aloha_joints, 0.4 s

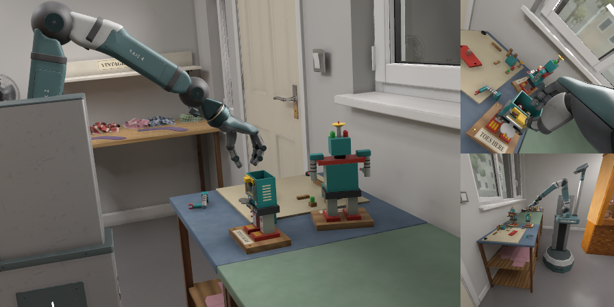R joints 87 6 122 12 1, 104 -499 225, 2 -6 -100, 4 -100 7, 25, tips 15 27 124, 24 66 125, 6 67 125. Torso joints 555. Base. Camera -1214 -157 557, 95 -22 -22, -24 -97 -8
[1.514, 0.099, 2.130, 0.201, 0.021, 0.26, 0.015, 0.027, 0.124, 0.024, 0.066, 0.125, 0.006, 0.067, 0.125, 0.555, 0.000, 0.000, 0.000]

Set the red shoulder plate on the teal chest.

[1.514, 0.091, 2.125, 0.215, 0.021, 0.26, 0.015, 0.027, 0.124, 0.024, 0.067, 0.125, 0.006, 0.067, 0.125, 0.555, 0.000, 0.000, 0.000]
